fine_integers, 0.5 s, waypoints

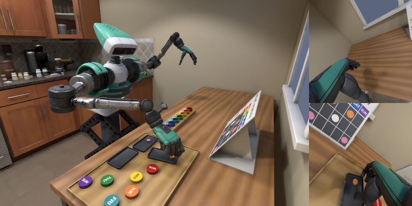R 591 -350 32, 6 -2 -100, 97 -22 6, 13, tips 18 27 106, 17 67 108, 6 44 74, -10 40 66, -21 39 59. L 430 421 309, 1 0 -100, -91 -42 -1, 96, tips 15 12 123, 21 -106 124, 4 -106 125, -13 -107 122, -28 -104 102. Base. Camera 776 -893 464, -41 85 -34, 90 43 0
59099,-34989,3186,24132,19292,598,1311,1765,2704,10647,1719,6678,10814,577,4351,7390,-969,4002,6579,-2108,3904,5928,43042,42079,30896,-26447,16834,-107,9600,1508,1198,12309,2108,-10569,12422,399,-10623,12529,-1252,-10686,12156,-2812,-10443,10218,0,0,0

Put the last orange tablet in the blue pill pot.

59125,-34214,1498,24135,19290,598,1330,1761,2666,10647,1690,6673,10812,572,4355,7404,-975,3999,6567,-2081,3907,5931,43042,42080,30893,-26447,16834,-105,9600,1508,1198,12309,2108,-10569,12422,400,-10623,12529,-1252,-10686,12156,-2812,-10443,10219,0,0,1
